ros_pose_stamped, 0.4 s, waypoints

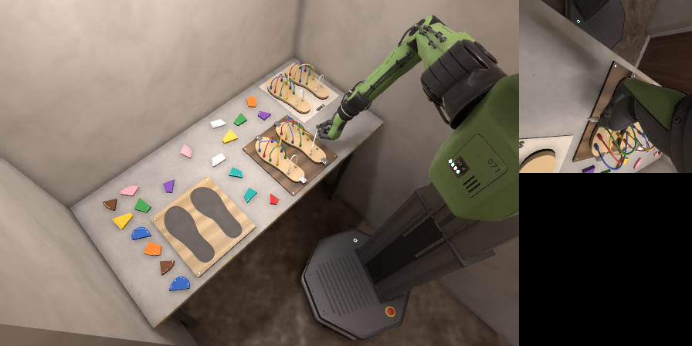R 98 -519 61, 45 -64 -62, 20 75 -63, 0, tips 16 38 125, 17 53 126, 6 44 68, -10 41 60. Base. Camera 586 154 1105, -16 -46 -87, -95 32 1
pose: {position: {x: 0.0979, y: -0.5190, z: 0.0615}, orientation: {x: 0.014, y: 0.901, z: -0.352, w: 0.254}}
gripper: {position: 0.0000}
thumb: {thumb_x: 0.0157, thumb_y: 0.0379, thumb_z: 0.1255}
index: {index_x: 0.0168, index_y: 0.0527, index_z: 0.1260}
middle: {middle_x: 0.0064, middle_y: 0.0436, middle_z: 0.0681}
ring: {ring_x: -0.0101, ring_y: 0.0412, ring_z: 0.0598}
base: {forward: 0.0000, left: 0.0000, turn_left: 0.000}

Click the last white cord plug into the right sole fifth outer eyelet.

pose: {position: {x: 0.1062, y: -0.4940, z: 0.0762}, orientation: {x: 0.142, y: 0.908, z: -0.173, w: 0.354}}
thumb: {thumb_x: 0.0156, thumb_y: 0.0473, thumb_z: 0.1226}
index: {index_x: 0.0178, index_y: 0.0449, index_z: 0.1232}
middle: {middle_x: 0.0064, middle_y: 0.0436, middle_z: 0.0682}
ring: {ring_x: -0.0101, ring_y: 0.0412, ring_z: 0.0597}
